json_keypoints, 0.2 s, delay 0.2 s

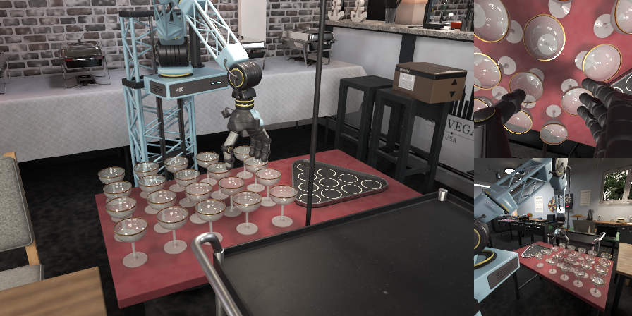R 730 -178 175, -1 0 -100, 0 100 0, 103, tips 0 -65 176, 30 62 178, 0 62 178, -30 62 178. Base. Camera 1633 -997 689, -70 61 -39, 66 75 -1
{"arm": {"points": [730.5, -177.5, 294.6, 729.8, -239.2, 174.7, 730.0, -115.9, 174.6], "thumb": [0.0, -64.6, 176.2], "index": [30.3, 62.0, 178.0], "middle": [0.0, 62.0, 178.0], "ring": [-30.3, 62.0, 178.0]}, "base": [0.0, 0.0, 0.000]}

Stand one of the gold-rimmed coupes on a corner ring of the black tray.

{"arm": {"points": [773.0, -117.8, 282.6, 773.0, -179.1, 162.6, 773.0, -56.4, 162.6], "thumb": [0.0, -64.1, 176.2], "index": [30.3, 62.1, 177.9], "middle": [0.0, 62.1, 177.9], "ring": [-30.3, 62.1, 177.9]}}
